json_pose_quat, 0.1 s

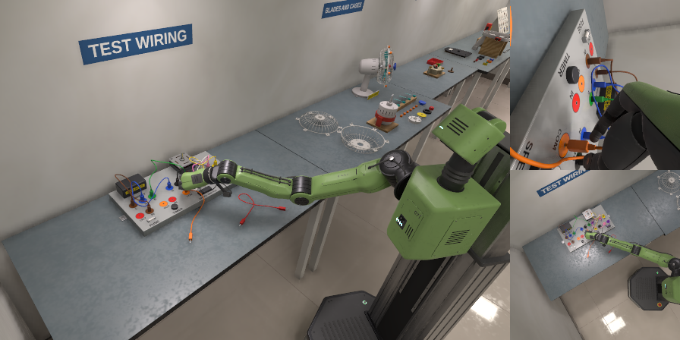R 720 -500 72, 21 -71 -67, 97 23 6, 7, tips 12 32 124, 15 63 126, 7 44 67, -10 42 61. Base. Camera 771 548 957, -24 -76 -61, -97 23 9
{"arm": {"position": [0.720, -0.500, 0.072], "rotation": [0.336, 0.577, 0.708, -0.231], "gripper": 0.007, "thumb": [0.012, 0.032, 0.124], "index": [0.015, 0.063, 0.126], "middle": [0.007, 0.044, 0.067], "ring": [-0.010, 0.042, 0.061]}, "base": [0.000, 0.000, 0.000]}

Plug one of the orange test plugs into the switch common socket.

{"arm": {"position": [0.720, -0.500, 0.071], "rotation": [0.335, 0.576, 0.709, -0.232], "thumb": [0.014, 0.031, 0.124], "middle": [0.007, 0.045, 0.071], "ring": [-0.010, 0.041, 0.066]}}
